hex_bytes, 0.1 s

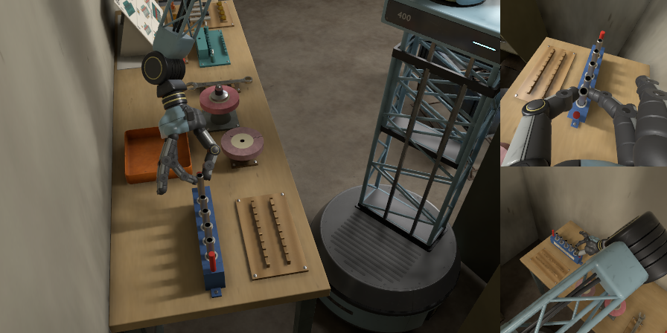R -135 874 845, 30 67 -67, -90 -2 -43, 10, tips 0 -19 175, 30 99 175, 0 15 177, -30 96 176. Camera 1884, -1 71 71, 100 1 0

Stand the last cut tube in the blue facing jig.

7EB7F9812800800800FFF800800800800800800800800800800800800
